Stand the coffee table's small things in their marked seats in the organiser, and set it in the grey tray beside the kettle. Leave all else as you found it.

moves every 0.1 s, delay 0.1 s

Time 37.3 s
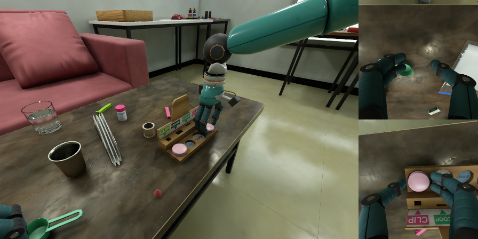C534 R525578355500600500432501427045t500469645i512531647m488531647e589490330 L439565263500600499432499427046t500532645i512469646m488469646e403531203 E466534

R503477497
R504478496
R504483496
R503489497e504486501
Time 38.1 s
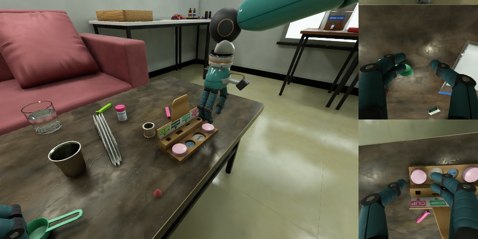C534 R527566353500600500432501427046t500468645i512531647m488531647e593480331 L439565263500600499432499427046t500532645i512469646m488469646e403531203 E466534

hold
R500492508500503501500t500504500i500496500m500496500
R500484518500505501500t500505500i500495500m500495500
R501480533500508500500t500505500m500495500
R500481544499511500500t500505500i500495500m500495500
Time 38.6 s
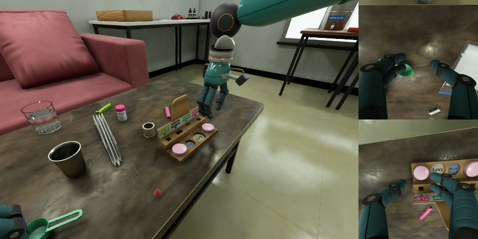C534 R527562357500600500429500429041t500471645i512528647m488529647e593478331 L439565263500600499432499427046t500532645i512469646m488469646e403531203 E466534

R492485553499514500500t500505500i500495500m500495500
R483490554500517500500t500503500i500498500m500498500
R467499545500520500500t500506499i500496499m500495499
R453507532500520499500t500501500i500499500m500499500
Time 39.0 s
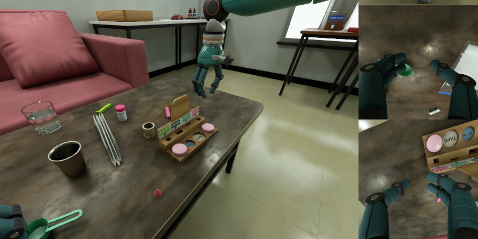C534 R524556378500600499416499445030t500476645i512523646m488523647e583482336 L439565263500600499432499427046t500532645i512469646m488469646e403531203 E466534

R445516514501518499500t500504499i500496499m500496499
R444523500501516499500t500498500i500500501m500500501
R451527492501513500500
R461528490501510500500
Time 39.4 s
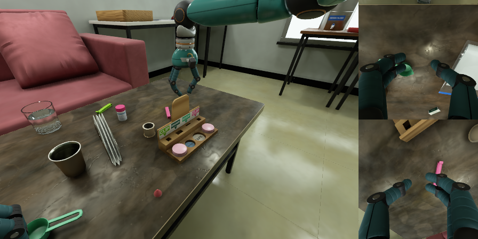C534 R502562386500600499404500470025t500479645i512521646m488521646e560492340 L439565263500600499432499427046t500532645i512469646m488469646e403531203 E466534

R475524493501506500500m500501500
R485519496501504500500
R494510499
hold
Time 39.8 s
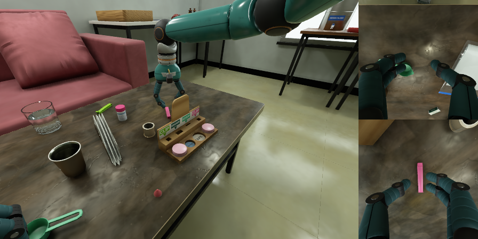C534 R490572383501600499402500481028t500477645i512522647m488522647e548498339 L439565263500600499432499427046t500532645i512469646m488469646e403531203 E466534

hold
hold
R500509500t500501500i500497499m500498499
R500517500t500504499i500495499m500495499
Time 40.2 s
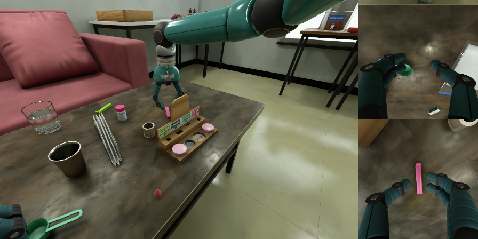C534 R489573383500600500402500481028t500477645i512522647m488522647e548499339 L439565263500600499432499427046t500532645i512469646m488469646e403531203 E466534

R500519500t500501500i500498499m500498499
R499515501t500503499i500497499m500497499
R500513500t500499501i500502501m500502501
R500511500i500502501m500502501
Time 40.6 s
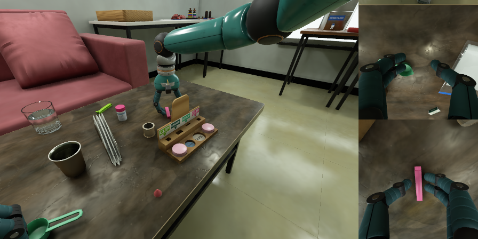C534 R489580383500600500402500481022t500479644i512519646m488519646e545502337 L439565263500600499432499427046t500532645i512469646m488469646e403531203 E466534

hold
R501502500
Rt500503500i500496500m500497500
Rt500504500m500496500
Ri500495500
Rt500504500i500495500m500496500
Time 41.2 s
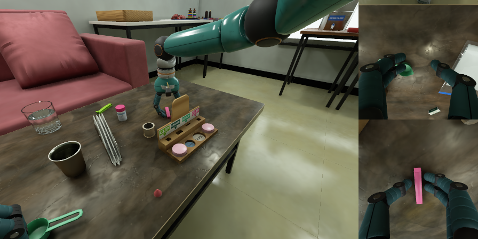C534 R489582383500600500402500481021t500480645i512518646m488518646e544503337 L439565263500600499432499427046t500532645i512469646m488469646e403531203 E466534

Rt500504500i500496500m500496500
Rt500504500i500496500m500496500
Rt500504500i500496500m500496500
Rt500504500i500496500m500496500
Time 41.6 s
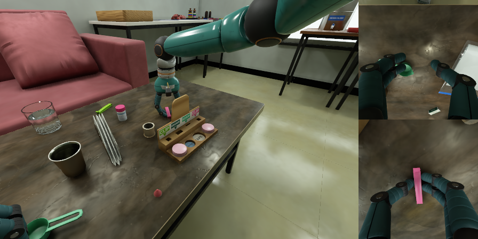C534 R489582383500600500402500481012t500484645i512513646m488514646e544503337 L439565263500600499432499427046t500532645i512469646m488469646e403531203 E466534

Rt500501500i500499500m500499500
Rt500504499i500498499m500498499
Rt500507497i500496498m500496498
Rt500509496i500494497m500494497
R500501499
R500495499i500494498m500494498e503495503
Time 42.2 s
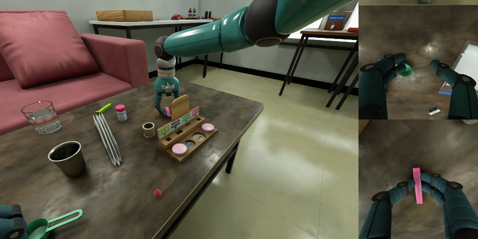C534 R489582383500600500402500481009t500486645i512511646m488512646e544503337 L439565263500600499432499427046t500532645i512469646m488469646e403531203 E466534

R499488500
R499484501
R499486499i500493498
R500491500
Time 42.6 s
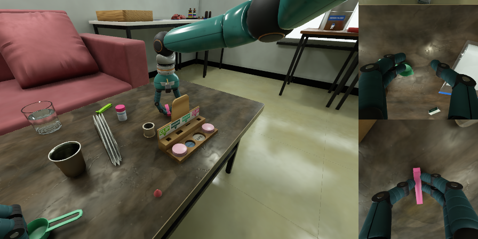C534 R489578383500600500402500481009t500486645i512512646m488512646e545500338 L439565263500600499432499427046t500532645i512469646m488469646e403531203 E466534

hold
hold
hold
R503492500502505502500
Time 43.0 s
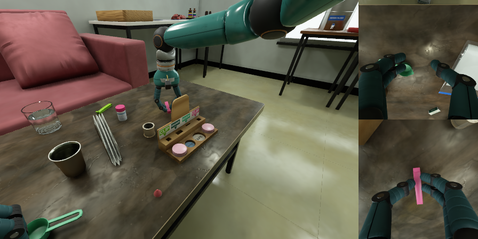C534 R489576383500600500402500481009t500486645i512511647m488512646e546500338 L439565263500600499432499427046t500532645i512469646m488469646e403531203 E466534

R507484500505511505500
R513479500507518509500
R517477500508524512500
R522477499509529516500
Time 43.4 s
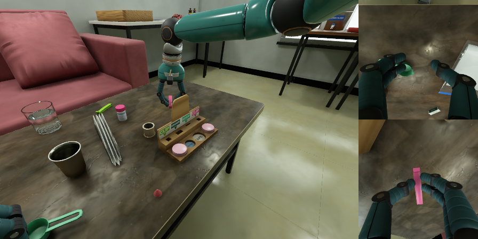C534 R493569383491599509400491501009t500486645i512511647m488512646e557498338 L439565263500600499432499427046t500532645i512469646m488469646e403531203 E466534

R524480498508531519500
R525483496507532522500
R524486495506532524500
R523488493504531526500
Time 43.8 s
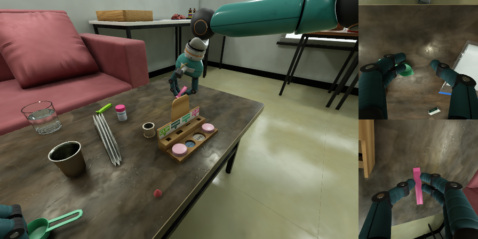C534 R503560382471591529418461542009t500486645i512511647m488512646e582495332 L439565263500600499432499427046t500532645i512469646m488469646e403531203 E466534

R522491492502529527500
R520494490500527529500
R519496488499526531500
R518498487497525531500
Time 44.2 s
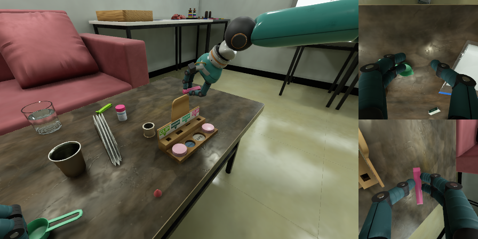C534 R511555379452574547465435567009t500486645i512511647m488512646e601496319 L439565263500600499432499427046t500532645i512469646m488469646e403531203 E466534

R517500485496523533500
R515501484495521534500
R514503483495519535500
R511505482494516536500
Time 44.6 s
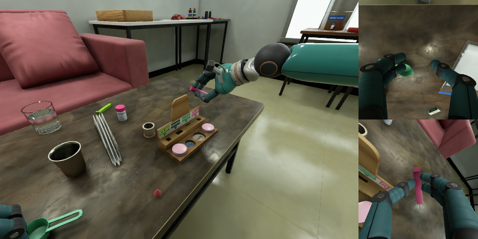C534 R518554373439550561522437574009t500486645i512511647m488512646e610513293 L439565263500600499432499427046t500532645i512469646m488469646e403531203 E466534

R509507481493513536500
R506508481493511536500
R503509482492509536500
R500510485493505533500
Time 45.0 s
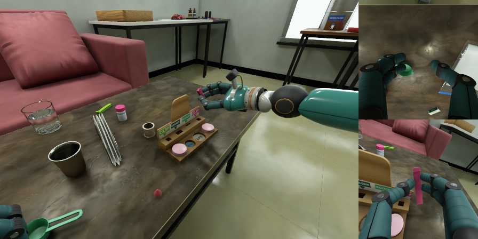C534 R521556365432522570563469571009t500486645i512511647m488512646e608523271 L439565263500600499432499427046t500532645i512469646m488469646e403531203 E466534

R500511488495503527500
R499509493496502519500
R498507497497501513500
R498504499499500507500
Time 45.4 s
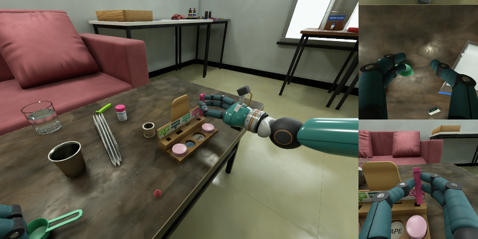C534 R521560361430503572572500570009t500486645i512511647m488512646e609523272 L439565263500600499432499427046t500532645i512469646m488469646e403531203 E466534

hold
hold
hold
R497501501500500497500
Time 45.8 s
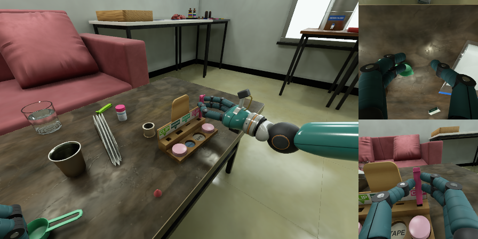C534 R521560361430500572572503570009t500486645i512511647m488512646e608523274 L439565263500600499432499427046t500532645i512469646m488469646e403531203 E466534

R495502502500500493500
R493502502500500492500
R494503501499500492500t500507498i500492497
R496503501499500494500
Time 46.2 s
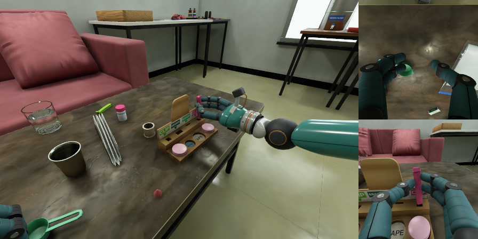C534 R518561361431507572572497570009t500486645i512511647m488512646e607524272 L439565263500600499432499427046t500532645i512469646m488469646e403531203 E466534

R497504501500499496500
R498503501
R499503500500500500500
R499502500
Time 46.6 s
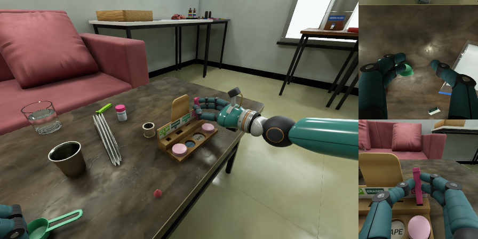C534 R517563362430510571571493570009t500486645i512511646m488512646e605526271 L439565263500600499432499427046t500532645i512469646m488469646e403531203 E466534

R499502500
R500502500500500503500
R502503500500500505500
R503503500500501506500
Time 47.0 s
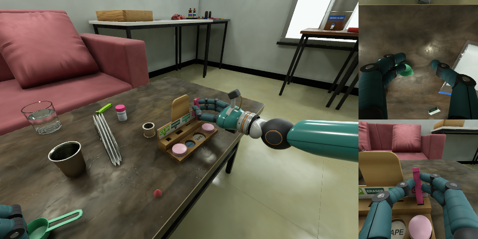C534 R517564362430508571571496570009t500486645i512511646m488512646e605526272 L439565263500600499432499427046t500532645i512469646m488469646e403531203 E466534

R504503500500501507500
R504503500500500507500
R504503500500500506500
hold
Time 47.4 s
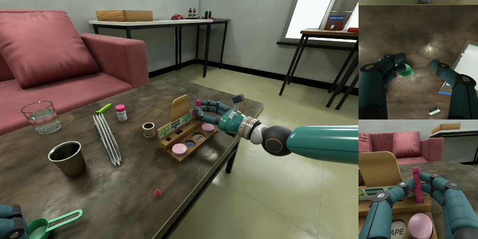C534 R519565362430502572572503570009t500486645i512511646m488512646e605525275 L439565263500600499432499427046t500532645i512469646m488469646e403531203 E466534

hold
hold
R500506500
R500511500
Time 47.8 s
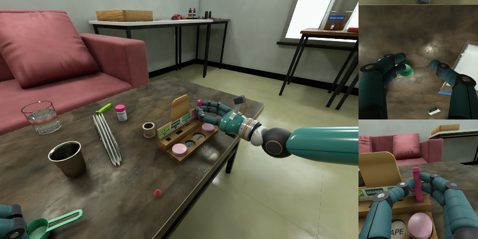C534 R519565362430500572572504569009t500486645i512511646m488512646e605525276 L439565263500600499432499427046t500532645i512469646m488469646e403531203 E466534

R500512500
R500510500
R500506500
R500502500
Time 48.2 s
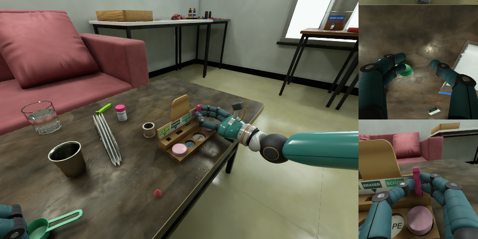C534 R519570362430500572572504569009t500486645i512511646m488512646e603526277 L439565263500600499432499427046t500532645i512469646m488469646e403531203 E466534

hold
hold
Rt500506498i500495498m500496499
Rt500502499i500498499m500499499
Rt500499500i500501500m500501500
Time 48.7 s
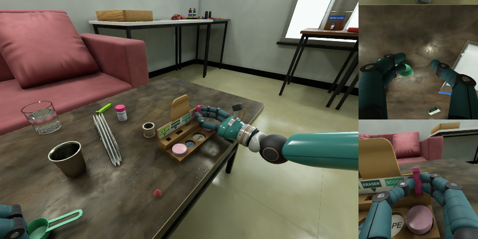C534 R519570362430500572572504569009t500486645i512511646m488512646e603526277 L439565263500600499432499427046t500532645i512469646m488469646e403531203 E466534

Rt500498500i500502500m500502500
Rt500497500i500503500m500503500
Rt500496500i500504500m500504500
Rt500497500i500505500
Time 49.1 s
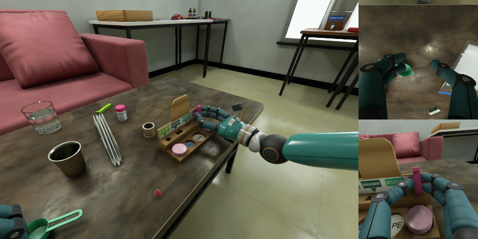C534 R519570362430500572572504569013t500483646i512513647m488514646e603526277 L439565263500600499432499427046t500532645i512469646m488469646e403531203 E466534

hold
R501500499
R505499494m500501500
R510496489i500501500
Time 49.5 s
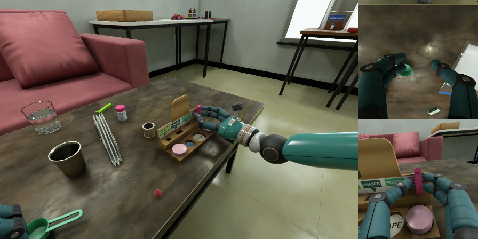C534 R519570361430500572572504569020t500480646i512517647m488517646e603526277 L439565263500600499432499427046t500532645i512469646m488469646e403531203 E466534

R513488487
R512482489
R508482492
R504485495
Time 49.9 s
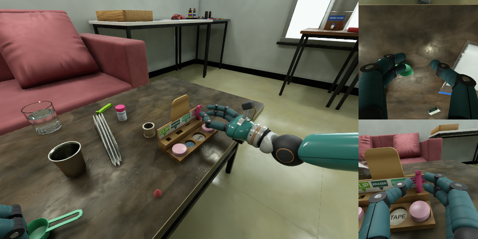C534 R524566357431501572572504569021t500480646i512518647m488518646e609522272 L439565263500600499432499427046t500532645i512469646m488469646e403531203 E466534

R501492498
R500497500
hold
hold
E502500
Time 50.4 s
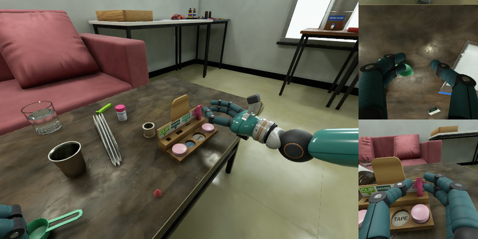C534 R525561355431500572572504569021t500480646i512518647m488518646e611520270 L439565263500600499432499427046t500532645i512469646m488469646e403531203 E466534

E517499
E546498
E581496
E610495
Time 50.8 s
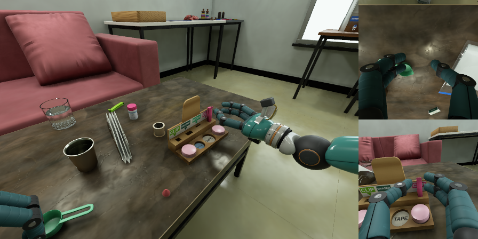C534 R529564350436500576576504564021t500480646i512518647m488518646e609523259 L438568264500600499427499432046t500532645i512469646m488469646e397533207 E472533

E626494
E626494
E610495
E578497
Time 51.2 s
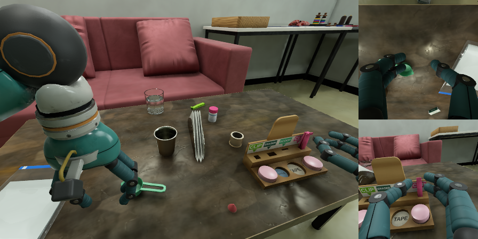C532 R589559323479500598598504521021t500480646i512518647m488518646e617518205 L468563290499600499403499474046t500532645i512469646m488469646e405528259 E502532

hold
hold
hold
hold
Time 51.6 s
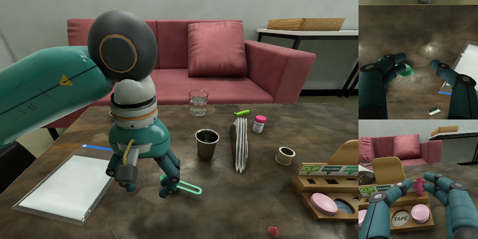C532 R610560295507500600600504493021t500480646i512518647m488518646e604519174 L484564297499600500400499502046t500532645i512469646m488469646e415529284 E514532

hold
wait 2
L497496509499504500500
L494491519499509500500t500496500i500503500m500503500
L491490531500514500500t500497500
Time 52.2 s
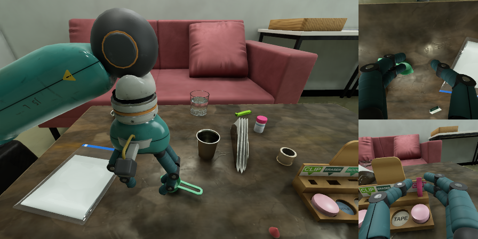C532 R610560295508500600600504492021t500480646i512518647m488518646e604519174 L483563300499600499400499507046t500532645i512469646m488469646e415529286 E514532

L488492540501518499500i500502500m500501500
L485495549500520499500t500495499i500504500m500504500e481466528
L483498554500522500500t500499500i500501500m500501500e482462529
L482501557501523500500t500496499i500503499m500503499e488468523
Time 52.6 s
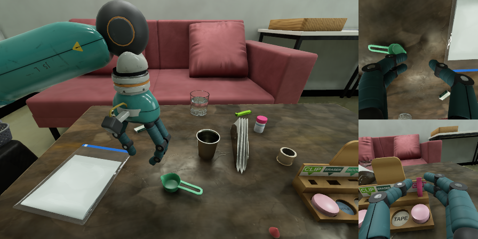C532 R610560295508500600600504492021t500480646i512518647m488518646e604519174 L478560318499600499406500534038t500528645i512473646m488472646e409518296 E514532

L483504555501523499500t500499500i500501500m500501500
L483506556500522499500t500496500i500503500m500503500
L483508556500522500500t500501501i500500501m500500501
L483511554501523500500
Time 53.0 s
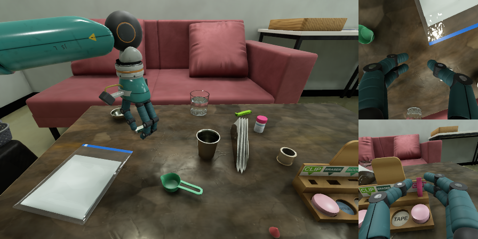C532 R610560295508500600600504492021t500480646i512518647m488518646e604519174 L470561343500600499422500563033t500525645i512475646m488474646e406507304 E514532

L484514551502522499500
L485515546502520499500i500499500
L488516537501517500500t500501500
L492514527501513501500
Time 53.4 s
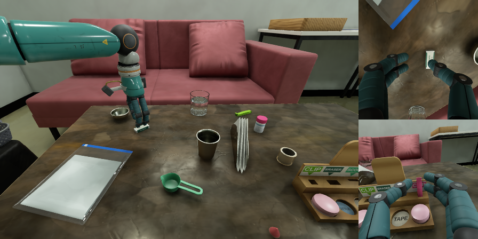C532 R610560295508500600600504492021t500480646i512518647m488518646e604519174 L464567364500600499445501584036t500527646i512474647m488474647e411502310 E514532

L496511516501508500500
L498506507501504500500
L499503502
hold
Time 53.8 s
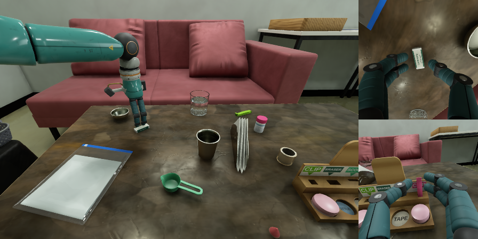C532 R610560295508500600600504492021t500480646i512518647m488518646e604519174 L462571370500600500455500589037t500528646i512474647m488474647e416502312 E514532

hold
L500503499500495500500t500499500i500501500m500501500
L499507499500489500500
L499510499500486500500
